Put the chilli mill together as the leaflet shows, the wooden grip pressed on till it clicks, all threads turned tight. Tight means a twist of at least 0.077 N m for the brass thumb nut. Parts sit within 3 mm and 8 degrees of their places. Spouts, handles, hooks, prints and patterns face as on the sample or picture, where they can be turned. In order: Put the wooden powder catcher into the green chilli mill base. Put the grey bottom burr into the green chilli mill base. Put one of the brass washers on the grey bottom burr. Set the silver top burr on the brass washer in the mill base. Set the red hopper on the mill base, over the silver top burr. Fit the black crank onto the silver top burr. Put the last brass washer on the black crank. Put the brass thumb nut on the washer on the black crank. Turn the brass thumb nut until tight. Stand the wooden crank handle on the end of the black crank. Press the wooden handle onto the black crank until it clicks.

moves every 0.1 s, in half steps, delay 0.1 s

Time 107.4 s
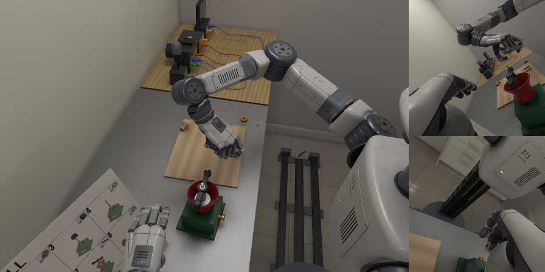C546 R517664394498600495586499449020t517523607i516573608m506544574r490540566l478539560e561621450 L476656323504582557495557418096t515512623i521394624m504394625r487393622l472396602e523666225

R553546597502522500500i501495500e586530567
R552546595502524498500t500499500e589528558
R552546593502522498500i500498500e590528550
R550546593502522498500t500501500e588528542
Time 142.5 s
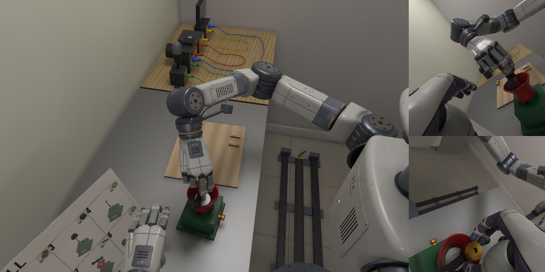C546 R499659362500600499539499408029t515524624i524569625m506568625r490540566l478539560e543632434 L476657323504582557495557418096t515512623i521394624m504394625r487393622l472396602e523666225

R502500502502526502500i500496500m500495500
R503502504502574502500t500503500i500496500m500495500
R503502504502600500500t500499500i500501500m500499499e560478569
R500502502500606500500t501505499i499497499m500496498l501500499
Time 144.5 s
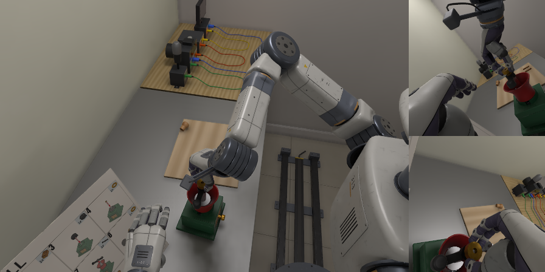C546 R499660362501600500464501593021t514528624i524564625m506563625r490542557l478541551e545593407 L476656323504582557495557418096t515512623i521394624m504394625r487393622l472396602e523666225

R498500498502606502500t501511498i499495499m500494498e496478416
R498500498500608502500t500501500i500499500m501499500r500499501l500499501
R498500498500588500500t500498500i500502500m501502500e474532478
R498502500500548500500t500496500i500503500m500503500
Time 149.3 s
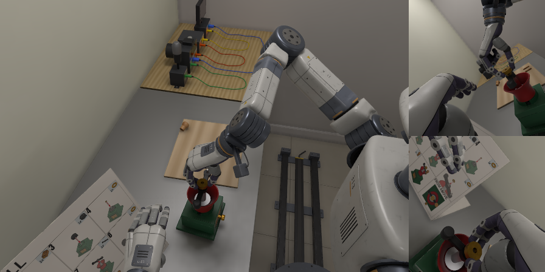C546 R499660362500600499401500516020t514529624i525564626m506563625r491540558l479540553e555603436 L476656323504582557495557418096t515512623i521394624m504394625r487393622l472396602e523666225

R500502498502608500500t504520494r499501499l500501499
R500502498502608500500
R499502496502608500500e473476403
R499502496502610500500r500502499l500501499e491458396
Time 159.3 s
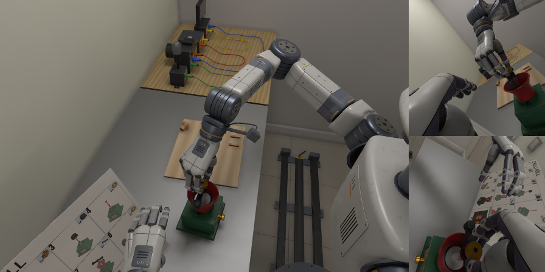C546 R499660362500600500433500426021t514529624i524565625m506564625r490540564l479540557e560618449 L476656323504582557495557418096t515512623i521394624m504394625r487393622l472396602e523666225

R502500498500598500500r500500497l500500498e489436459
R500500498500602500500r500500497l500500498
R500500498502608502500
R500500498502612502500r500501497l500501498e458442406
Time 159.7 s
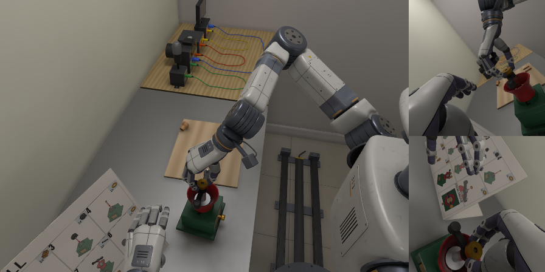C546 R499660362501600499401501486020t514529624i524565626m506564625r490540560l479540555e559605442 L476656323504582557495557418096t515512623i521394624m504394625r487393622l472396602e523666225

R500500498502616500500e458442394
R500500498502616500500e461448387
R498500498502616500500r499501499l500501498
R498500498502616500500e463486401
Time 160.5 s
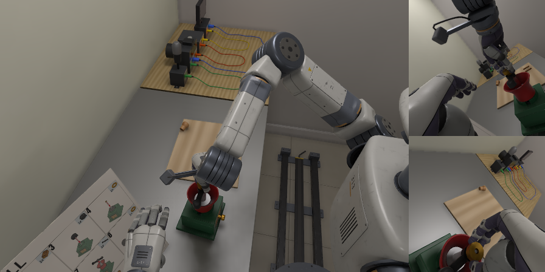C546 R498660362500600500493500600020t506529623i524562625m506566626r490542556l478541551e545591402 L476657323504582557495557418096t515512623i521394624m504394625r487393622l472396602e523666225

hold
hold
R506500499500534498500t514521493m498486494e504488473
R504500499500564498500
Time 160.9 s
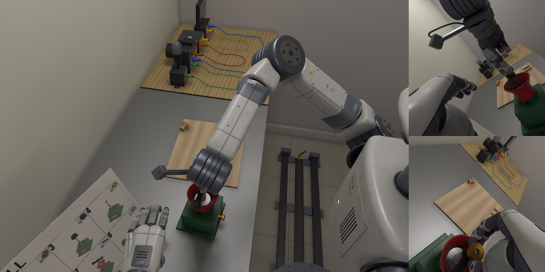C546 R498660362499600501498499600020t509529623i524561625m508567626r490543556l478541551e544591401 L476657323504582557495557418096t515512623i521394624m504394625r487393622l472396602e523666225

R506500499500554500500t515521493m498485494
hold
hold
R508498499500502498500
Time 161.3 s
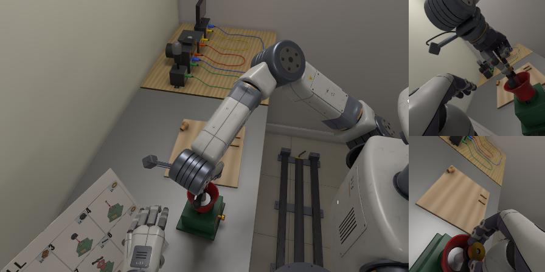C546 R498660362499600500528500596019t509530623i525560625m507568626r490543556l478541551e544591396 L476657323504582557495557418096t515512623i521394624m504394625r487393622l472396602e523666225

Rt517521494m498483494
hold
Rt509511498i499497499m499491497
Rt500500499i500499500m501500500
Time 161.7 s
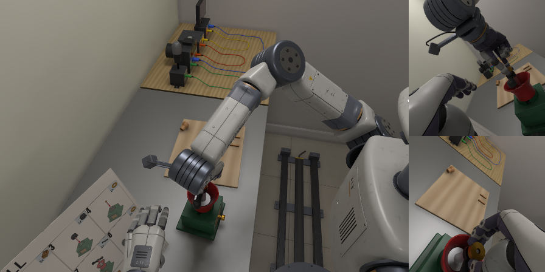C546 R498660362499600501528500596019t509530624i525560625m505567626r490543556l478541551e543591396 L476657323504582557495557418096t515512623i521394624m504394625r487393622l472396602e523666225

Rt500498500i500502500m501503500
Rt501496500i500505500m501504500
R508498501t503491500i501513500m501509499r500499502l500499501
Rt505491500i498515500m500507499r500497503l501497503
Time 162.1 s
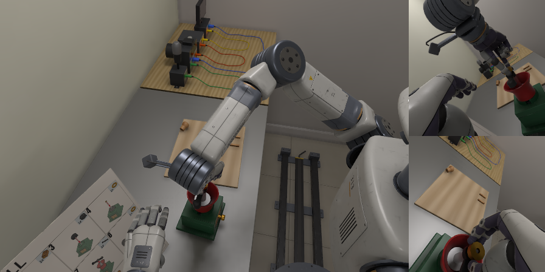C546 R499660362500600501529499596030t509525623i526566625m507573626r490542556l478541551e543591396 L476657323504582557495557418096t515512623i521394624m504394625r487393622l472396602e523666225

R502498500t504494500m500502499r500498506l501498505
R494500503t503498501i498503501r500499504
R479500518501492504500t502500501i499499501r500500503e505494507
R464500539501482508500t502499500i500499500r500500502l500501503
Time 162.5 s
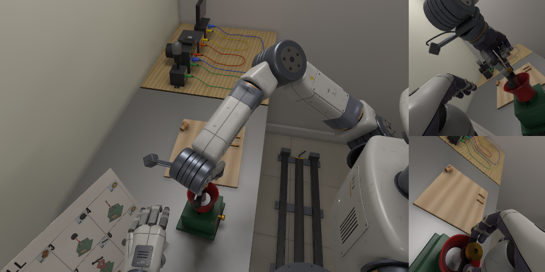C546 R498660362500600500528500596042t513519624i524576625m507575625r490540562l479539556e543591396 L476656323504582557495557418096t515512623i521394624m504394625r487393622l472396602e523666225

R456504564502474512500t501499500r500500502
R456512587502468514500r500500502l500500502
R464520601501464516500r500500502l500500501
R474526608501462516500r500500502l500500501e540496595
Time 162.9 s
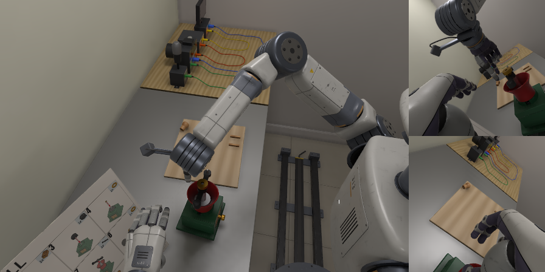C546 R488662379490599501506500600042t515518624i524575625m507575625r490540564l478540558e547591409 L476656323504582557495557418096t515512623i521394624m504394625r487393622l472396602e523666225

R484530608499462516500l500500501e547500600
R492532609499464516500e552512607
R496536610497464517500e557540624
R499540612497464517500e565566635
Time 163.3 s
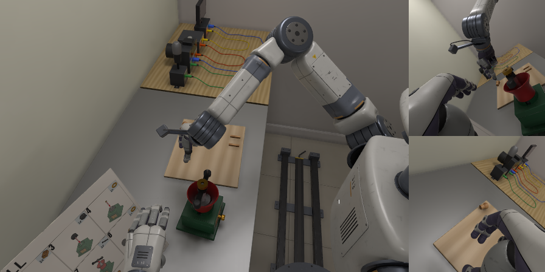C546 R486668399480598496483500598042t515518624i524575625m507575625r490540566l478540559e555591425 L476656323504582557495557418096t515512623i521394624m504394625r487393622l472396602e523666225

R501542611494462515500e577582633
R500540609494462515500e589592621
R500538609495464517500e599588603
R500538609492464515500e604588586
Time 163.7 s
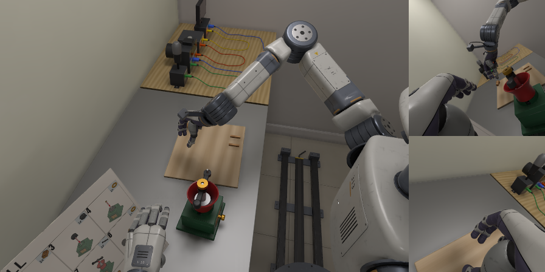C546 R485677424472595485454500589042t515518624i524575625m507575625r490540566l478540559e575611456 L476656323504582557495557418096t515512623i521394624m504394625r487393622l472396602e523666225

R499538612492464515500e605582569
R497540612490464514500
R493540613490464512500
R490538607488466512500
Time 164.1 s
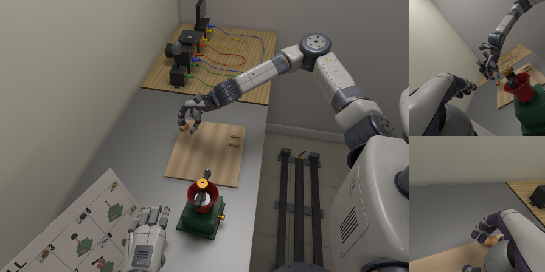C546 R485685446469590471432501573042t515518624i524575625m507575625r490540566l478540559e594626467 L476656323504582557495557418096t515512623i521394624m504394625r487393622l472396602e523666225

R487532593489470510500e528540511
R488522573491478510500
R491512542495488507500
hold
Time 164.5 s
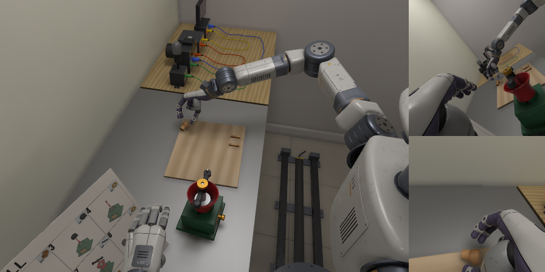C546 R483690461469586460421500561042t515518624i524575625m507575625r490540566l478540559e598632469 L476656323504582557495557418096t515512623i521394624m504394625r487393622l472396602e523666225

hold
hold
hold
R496510501500492498500
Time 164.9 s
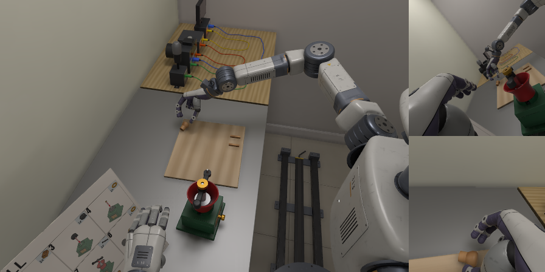C546 R482690461469586460421500561042t515518624i524575625m507575625r490540566l478540559e598632469 L476656323504582557495557418096t515512623i521394624m504394625r487393622l472396602e523666225

R494518501500486500500
R494526503500488500500
R498532502502492500500
R498532500
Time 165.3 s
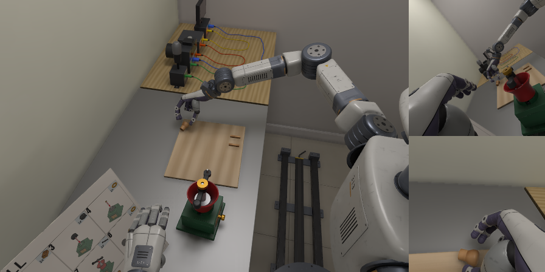C546 R482695461473587458416500554042t515518624i524575625m507575625r490540566l478540559e596634469 L476656323504582557495557418096t515512623i521394624m504394625r487393622l472396602e523666225

R500528500t500505500i500496500m499495500
R500520500
Ri500496500m500495500
R500502500t500504500i500496500m500496500
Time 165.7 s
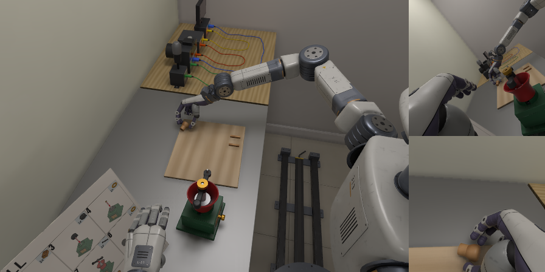C546 R482699461473587458416500554033t515522624i524572625m506570625r490540566l478540559e595635469 L476656323504582557495557418096t515512623i521394624m504394625r487393622l472396602e523666225

Ri500496500m500496500
Rt500504500i500496500m500496500
Rt500504500i500496500m500496500
R500498500t500504500i500496500m500495500
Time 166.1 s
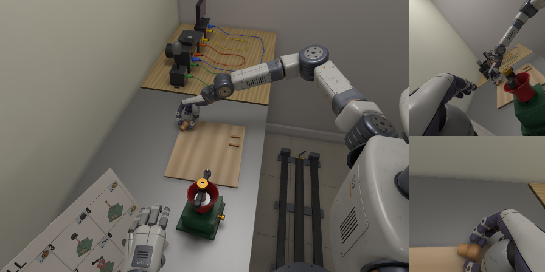C546 R482699461473587458416500554026t515526624i524567625m506566625r490540566l478540559e595635469 L476656323504582557495557418096t515512623i521394624m504394625r487393622l472396602e523666225

R500494500t500499500i500496500m500501500
R500484500i500496501m500501500
R500478500i500496501
R500484500i500494500
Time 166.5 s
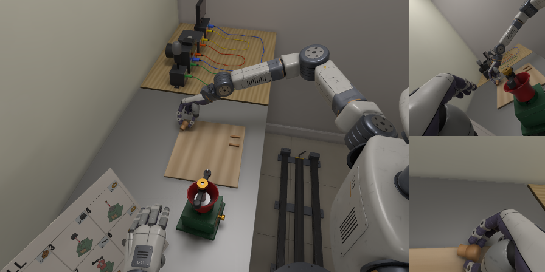C546 R482697461473587458416500554025t515525624i524563626m506566626r490540566l478540559e595635469 L476656323504582557495557418096t515512623i521394624m504394625r487393622l472396602e523666225

Rt500502500i500497499m500499500
R500500500t501509498i499496498m500496498r500500499l501500499
Rt502516497i498495498m500494498r500500497l501500497
Rt502518495i498492497m500493497
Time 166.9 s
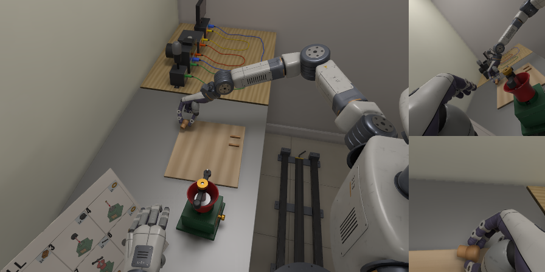C546 R482696461473587458416500554022t515525624i524561626m506564625r490540565l479540559e596634469 L476656323504582557495557418096t515512623i521394624m504394625r487393622l472396602e523666225

R503494493502500498500r500500497
R505486481506498497500i499490497m500493498r500500497l500500498e498482498
R507474458515494491500t502515496i499491497l501500498
R511464431524492486500r500500497l501501498
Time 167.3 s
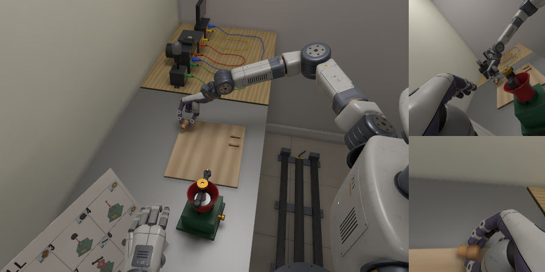C546 R482694459475588461415500553020t515527624i524561626m507564625r490540561l479540556e596633469 L476656323504582557495557418096t515512623i521394624m504394625r487393622l472396602e523666225

R514458414532492483500t502516496i498491497r500501497l500501498
R517454408534490484500t502518495i498490497m499492497l500500498
R517450408536490484500t502521494i498489496m499491496r500501498l500500498
R517450408535490482500m499490496l500501498e451444474
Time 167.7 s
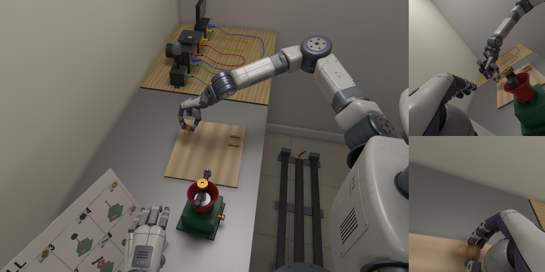C546 R486684440489598483412498547020t515527624i524560625m506564625r490541558l479540553e591624466 L476656323504582557495557418096t515512623i521394624m504394625r487393622l472396602e523666225

R517448408535490482500r500501498e443436465
R517448410536490484500t503522493e440436457
R517448408536488484500e437436450
R517446408536488486500r499502499e435430438
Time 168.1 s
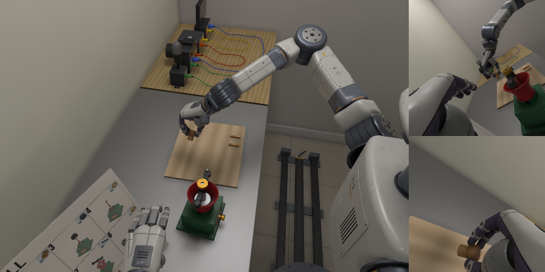C546 R490674422500600508408497540020t515527624i525560625m506564625r490542556l478541551e579611458 L476656323504582557495557418096t515512623i521394624m504394625r487393622l472396602e523666225

R517448410536490486500
R518448412538490485500
R519448410538490487500
R519448408538490487500e445434402
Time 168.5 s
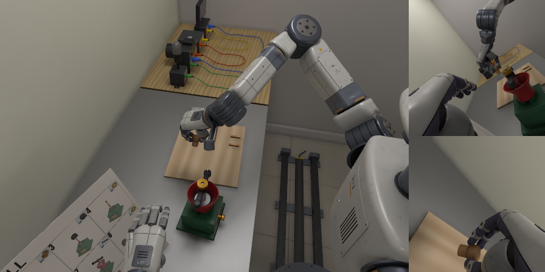C546 R494663405508593535405496532020t515527624i525560625m506564625r490543556l478542551e566597442 L476656323504582557495557418096t515512623i521394624m504394625r487393622l472396602e523666225

R519452408537490490500e451438393
R519456408537490490500
R521466405537490490500
R521478405537490492500
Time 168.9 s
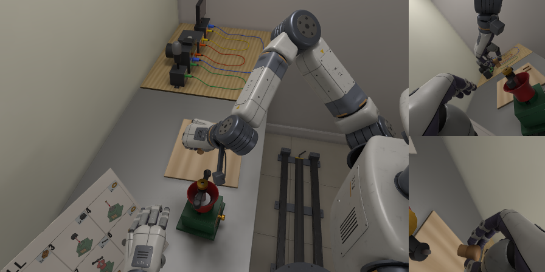C546 R499653387511580559403495524020t515527624i525560625m506564625r490543556l478542551e557586420 L476656323504582557495557418096t515512623i521394624m504394625r487393622l472396602e523666225

R518490416531492493500
R514504439524494496500e475490415
R508510464514496498500
R504508487506498499500
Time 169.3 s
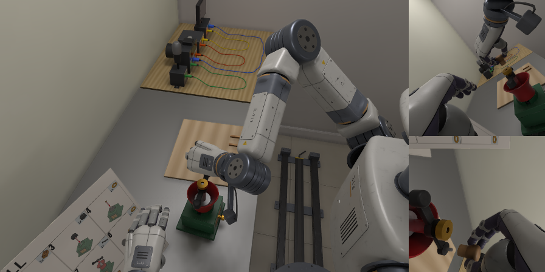C546 R502652373510567573402494519020t515527624i525560625m506564625r490543556l478542551e551583402 L476656322504582557495557418096t515512623i521394624m504394625r487393622l472396602e523666225

hold
hold
hold
R500500498493500497500
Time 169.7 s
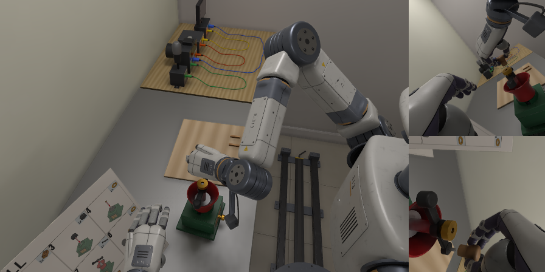C546 R502653373510567573402495518020t515527624i525560625m506564625r490543556l478542551e551583401 L476656323504582557495557418096t515512623i521394624m504394625r487393622l472396602e523666225

R502502500489500494500
R500506502
R500510502
R500514498
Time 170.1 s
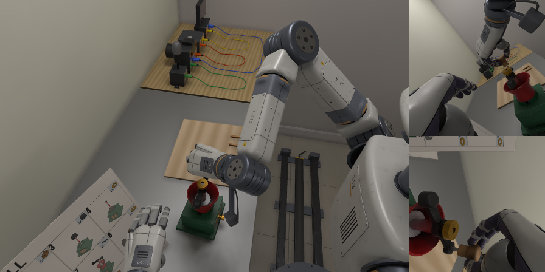C546 R502654373512570570402498519020t515527624i525560625m506564625r490543556l478542551e551584404 L476656323504582557495557418096t515512623i521394624m504394625r487393622l472396602e523666225

R500514498
R500514500
R500512500
R500508500
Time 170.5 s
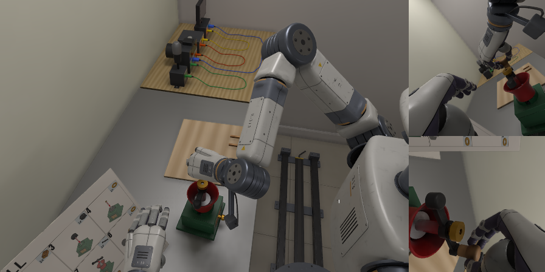C546 R502656373512570570402498519020t515527624i525560625m506564625r490543556l478542551e550585404 L476656323504582557495557418096t515512623i521394624m504394625r487393622l472396602e523666225

hold
hold
hold
R500498502t501511497i498494498m500495498
Rt499500500i500499500m500499500
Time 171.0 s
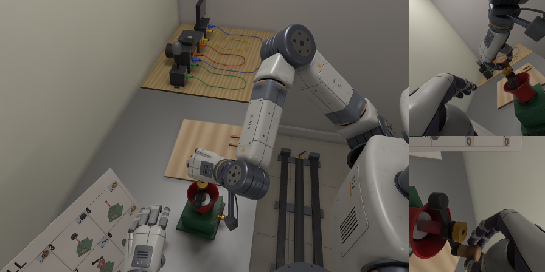C546 R502657373512570570402498519020t515527624i525560625m506564625r490543556l478542551e549586403 L476656323504582557495557418096t515512623i521394624m504394625r487393622l472396602e523666225

R500498500t500498500i500502500m500502500
Rt500497500i501504500m500505500
Rt501491500i501515500m500511500r500499502l500499502
Ri499514500m500510500r501497503l500499504
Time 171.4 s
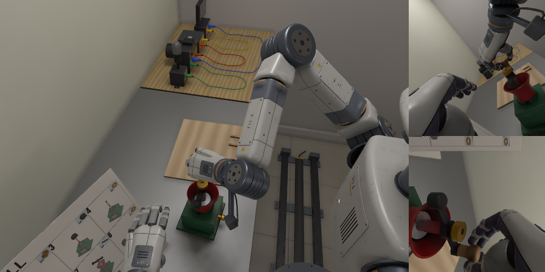C546 R502657373512570570402498519031t515522624i525566626m506569625r490543556l478541552e549586404 L476656323504582557495557418096t515512623i521394624m504394625r487393622l472396602e523666225

Rt500496500i499509500m500506500r500499505l500499503
Rr500499503l501499505
R500498500494498501500r499501505
R502494502486496502500r500499505l501499504
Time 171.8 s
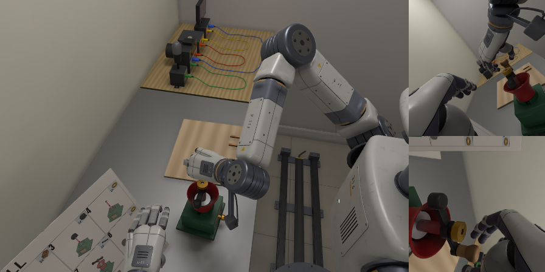C546 R502657373512571570402498518043t515518624i524575625m506575625r490541561l478540556e549586404 L476656323504582557495557418096t515512623i521394624m504394625r487393622l472396602e523666225

R503490504478492502500r500499504l500500502
R503486506470488503500i499500500r500500502l500500501
R503486508466486504500r500500501
R503486508464486504500e537508577
